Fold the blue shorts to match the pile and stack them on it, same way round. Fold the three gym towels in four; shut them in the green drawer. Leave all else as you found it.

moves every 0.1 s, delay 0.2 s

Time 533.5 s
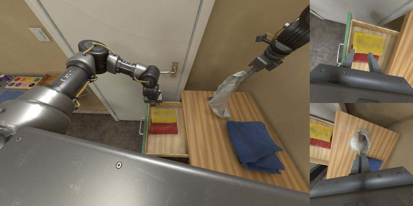C556 R612588353506598519587485547005e627514282 L497652352509596526600493494039e437561347 E512556

R476465486496489500500e483470493
R476466486496489499500e482470493
R476467485496489499500e480469491
R476471483496490500500e483473489
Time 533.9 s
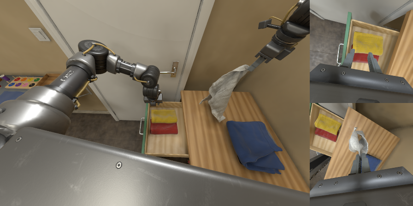C556 R601572346503599515577488563005e619498278 L496652352509596526600493494039e437561347 E512556

R474473480497490501500
R473477477497490500500e489481488
R471481474497490500500e487478485
R470484472496490500500e488479485
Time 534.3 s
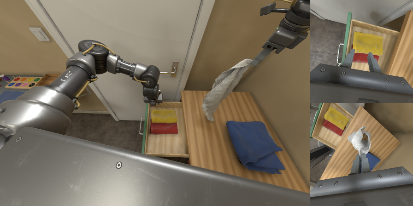C556 R592562340502599512569490572005e615490275 L497652352509596526600493494039e437561347 E512556

R470485471496490500500e491484487
R469485471496489501500e492487488
R470486471496490501500
R471486471496490501500
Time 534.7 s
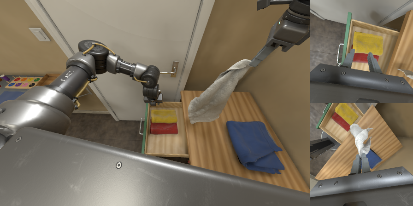C556 R580556328501600507557493582005e610482269 L497652352509596526600493494039e437561347 E512556

R472486472497490500500
R474487475497491500500
R477489478497492500500
R481491482497494501500
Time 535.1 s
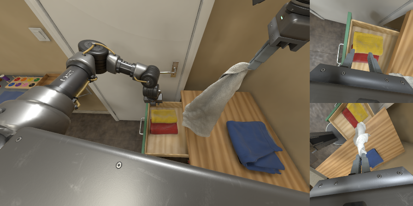C556 R567549316501600502544498590005e606476264 L496652352509596526600493494039e437560348 E512556

R486493487498496501500
R492496493
R497499497500499500500
R500500499500499500500
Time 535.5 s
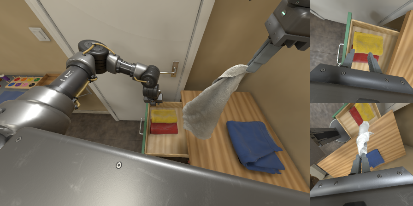C556 R561546310500600500539500592005e604474262 L497652352509596526600493494039e437560347 E512556

hold
hold
hold
hold
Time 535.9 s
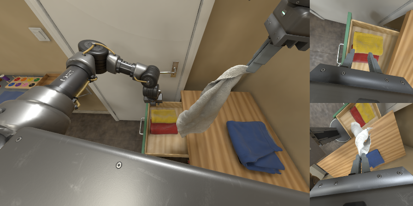C556 R561546310500600500538500592005e604474262 L497652352509596526600493494039e437560347 E512556

hold
hold
hold
hold
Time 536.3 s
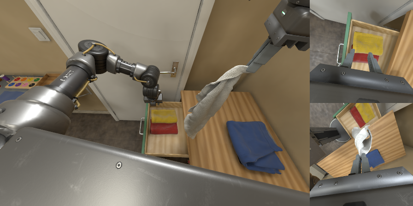C556 R561546310500600500538500592005e604474262 L496652352509596526600493494039e437560347 E512556

hold
hold
hold
hold
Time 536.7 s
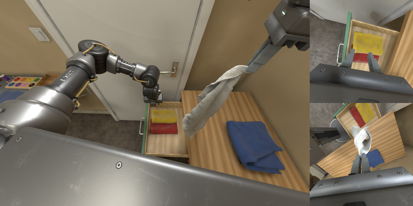C556 R561546310500600500538500592005e604474262 L497652352509596526600493494039e437560347 E512556

hold
hold
hold
hold
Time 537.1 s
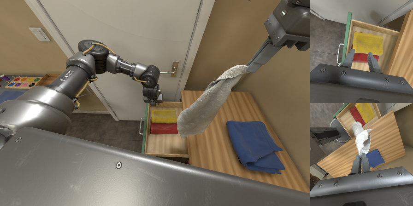C556 R561546310500600500538500592005e604474262 L496652352509596526600493494039e437560347 E512556

B500500495
B500500487
B500500478
B500500469
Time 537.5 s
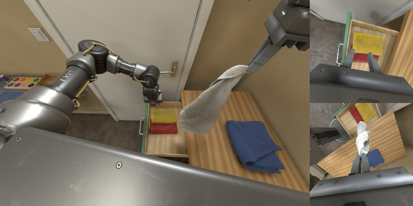C556 R561546310500600500538500592005e604474262 L497652352509596526600493494039e436560347 E512556

L502500499 B500500461
B500500453
B500500447
R501499499 B500500440
